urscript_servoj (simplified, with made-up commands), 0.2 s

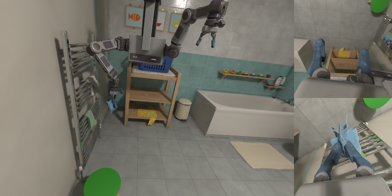R joints 85 31 30 118 30 32 76, 220 -216 803, 5 0 -100, 100 -7 5, 2. L joints 162 8 -40 72 -77 -84 36, 353 369 1323, 0 0 -100, 0 -100 0, 72. Torso joints 578. Base. Camera 1164 125 1303, -91 -6 -41, -11 99 12
right: servoj([1.4912, 0.5443, 0.5150, 2.0633, 0.5255, 0.5514, 1.3341])
right: rq_move(247)
left: servoj([2.8197, 0.1444, -0.7056, 1.2570, -1.3437, -1.4665, 0.6307])
left: rq_move(0)
set_torso([0.578])
set_base([0.000, 0.000, 0.0000])

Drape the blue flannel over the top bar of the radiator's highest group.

right: servoj([1.6884, 0.5426, 0.5652, 2.0972, 0.6525, 0.3992, 1.4000])
right: rq_move(255)
left: servoj([2.8205, 0.1455, -0.7037, 1.2564, -1.3426, -1.4690, 0.6311])
set_base([0.000, 0.000, 0.0004])
